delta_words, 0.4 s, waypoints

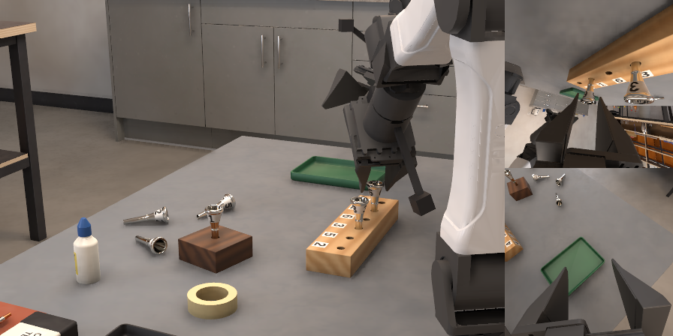R 146 336 1383, -62 73 -29, -50 -7 86, 75. L 165 374 1082, -10 72 69, -99 0 -14, 34. Camera 444, -1 30 95, 100 2 0

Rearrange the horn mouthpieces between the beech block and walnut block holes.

R right 0 L down 2 away 1 tipaway 0 close 20
